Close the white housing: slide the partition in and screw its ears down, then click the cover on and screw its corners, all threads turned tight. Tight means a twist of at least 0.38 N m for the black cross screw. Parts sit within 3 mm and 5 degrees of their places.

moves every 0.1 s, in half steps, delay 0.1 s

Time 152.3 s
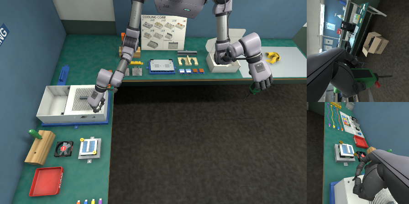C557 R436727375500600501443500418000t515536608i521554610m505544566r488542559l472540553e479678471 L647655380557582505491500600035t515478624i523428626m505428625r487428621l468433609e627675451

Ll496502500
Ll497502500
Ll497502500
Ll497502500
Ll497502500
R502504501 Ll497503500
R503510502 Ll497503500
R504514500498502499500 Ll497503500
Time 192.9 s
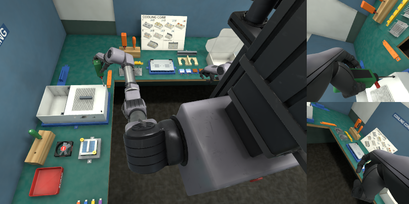C557 R601699422500600500444500583008t516530609i522563610m505544574r489540566l473538559e628684330 L435694429449584483530499405035t513478624i523429626m505428625r487427621l467431609e494662340

L503530495l497504499
L503528492i497531488r501507499l500503500
hold
hold
L501528491498502499500
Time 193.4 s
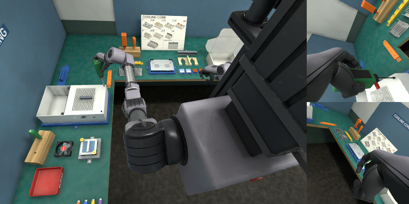C557 R601699422500600500444500583008t516530609i522563610m505544574r489540566l473538559e628684330 L435694430449584483531500405035t513478624i523429626m505428625r487427621l467430610e494662340

L502530489
hold
hold
L499530490
Ll500504499
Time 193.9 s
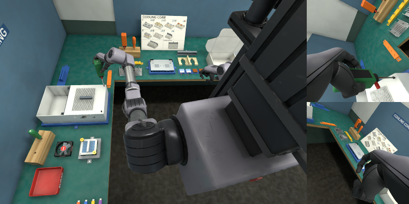C557 R601699422500600500444500583008t516530609i522563610m505544574r489540566l473538559e628684330 L435694430449584483532500405035t513478624i523428626m505428625r487428621l467430610e494662340

hold
hold
hold
hold
hold
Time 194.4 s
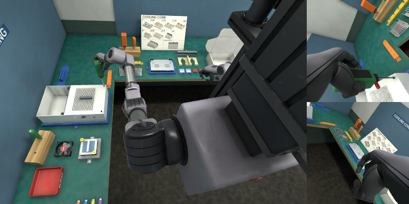C557 R601699422500600500444500583008t516530609i522563610m505544574r489540566l473538559e628684330 L435695430449584482532499405035t513478624i523428626m505428625r487428621l467431609e494662340

hold
hold
hold
hold
hold
